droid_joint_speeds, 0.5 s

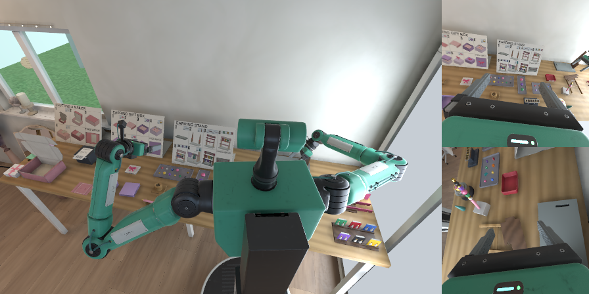R joints 69 64 -83 95 118 -67 119, 556 -305 151, -9 60 -79, 98 -11 -19, 96. L joints -19 58 80 138 -77 93 7, 336 453 488, 80 -29 -53, -34 -94 0, 110. Torso joints 678. Base. Camera -404 135 1096, 76 0 -65, -2 -100 -2

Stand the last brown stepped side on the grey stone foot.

[-0.38, 0.14, 0.06, -0.11, 0.67, 0.15, -0.77, 0.13, 0.00, 0.01, 0.00, 0.00, 0.00, 0.00, 0.00, 0.00, -0.002, 0.000, 0.000, 0.000]
